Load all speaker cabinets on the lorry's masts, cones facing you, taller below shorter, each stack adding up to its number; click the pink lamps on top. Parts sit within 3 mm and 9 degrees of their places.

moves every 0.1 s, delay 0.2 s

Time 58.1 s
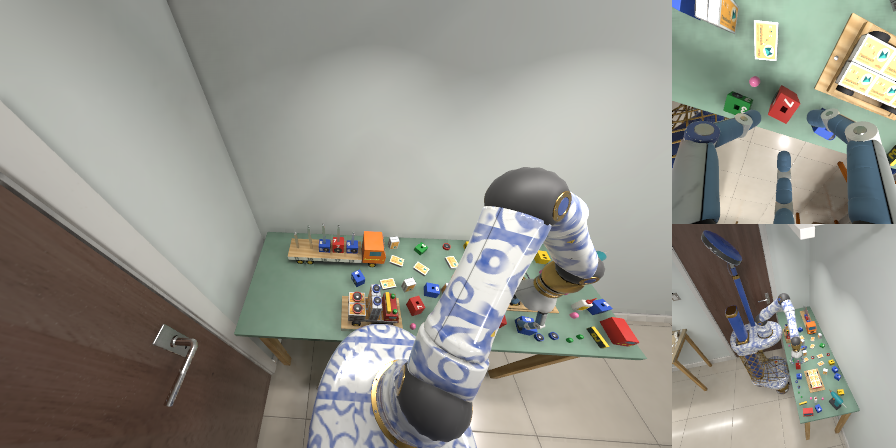C549 R632672310500600499598500478060t500462647i533519647m467519647e568558309

R498507502
R497517503501501500500
R497525503
R498529501500501500500
R499528500t500503500i497499500m503498500
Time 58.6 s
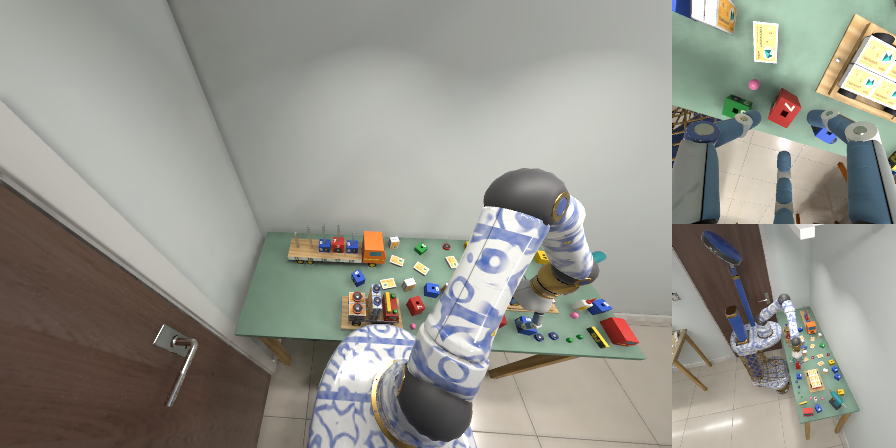C549 R631675311500600500597500478060t500462647i533519647m467519647e569559310

R499520500t500508500i493496500m507496500
R500511500t500512500i489494500m511494500
R500504500t500512500i490494500m511494500
Rt500500499i497499499m503499499
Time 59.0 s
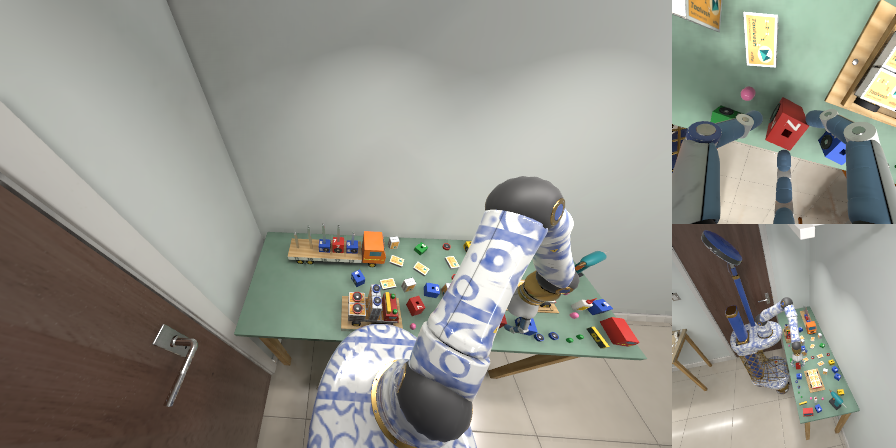C549 R631686311500600500597500477057t500464647i532518647m468519647e574565312

Rt500500498i492497496m508497496
Rt500504496i486494493m514494493
Rt500508496i484492493m517492493
Rt500506498m516494494
